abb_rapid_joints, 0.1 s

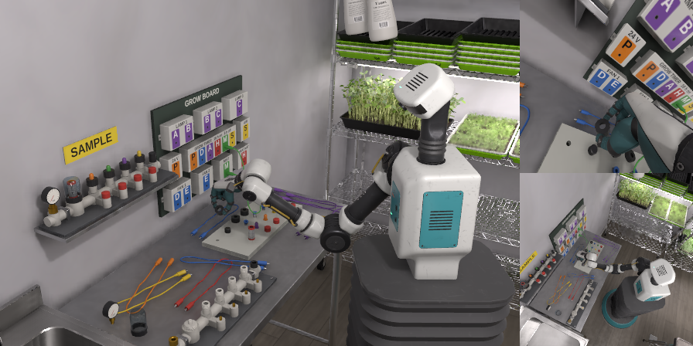R joints 28 14 102 -15 -84 32, 561 -387 125, 20 -14 -97, 77 -59 25, 16, tips 15 25 124, 15 67 125, 7 45 63, -10 43 56, -22 42 51. Torso joints 341. Base. Camera 412 1253 975, 1 -92 -40, -100 -1 0
MoveAbsJ [28.2,13.7,101.5,-15.2,-84.5,32.0], vmax, fine, tool0;
g_MoveTo 15.5;
Set_thumb [15.2,25.3,123.9];
Set_index [15.2,66.7,125.3];
Set_middle [6.7,44.8,62.9];
Set_ring [-10.0,43.3,55.7];
Set_little [-21.9,42.0,50.6];
Set_torso [340.7];
Set_base [0.0,0.0,0.0];

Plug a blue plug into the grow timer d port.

MoveAbsJ [28.2,13.6,101.7,-15.3,-84.5,31.7], vmax, fine, tool0;
g_MoveTo 0.5;
Set_thumb [16.3,33.8,122.2];
Set_index [16.3,58.0,123.3];
Set_middle [6.8,44.8,62.8];
Set_ring [-10.1,43.6,55.6];
Set_little [-21.5,42.0,50.5];
Set_base [-0.2,-0.3,-0.2];
